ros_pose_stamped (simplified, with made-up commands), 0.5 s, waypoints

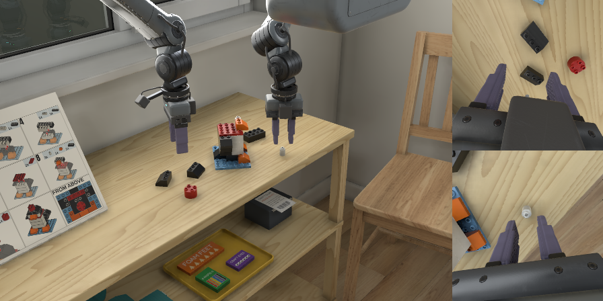R 218 -103 56, 0 0 -100, -71 -71 0, 30. L 354 152 96, 0 1 -100, -88 48 1, 62. Base. Camera -604 937 719, 63 -62 -47, -72 -70 -3
right_pose: {position: {x: 0.2185, y: -0.1027, z: 0.0564}, orientation: {x: 0.924, y: -0.383, z: -0.001, w: 0.000}}
right_gripper: {position: 0.0298}
left_pose: {position: {x: 0.3541, y: 0.1523, z: 0.0964}, orientation: {x: -0.510, y: 0.860, z: 0.004, w: 0.002}}
left_gripper: {position: 0.0623}
base: {forward: 0.0000, left: 0.0000, turn_left: 0.000}

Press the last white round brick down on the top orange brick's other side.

right_pose: {position: {x: 0.2185, y: -0.1031, z: 0.0568}, orientation: {x: 0.924, y: -0.382, z: -0.002, w: 0.000}}
left_pose: {position: {x: 0.3603, y: 0.2066, z: 0.0566}, orientation: {x: -0.306, y: 0.952, z: 0.000, w: 0.003}}
base: {forward: 0.0001, left: 0.0000, turn_left: 0.000}
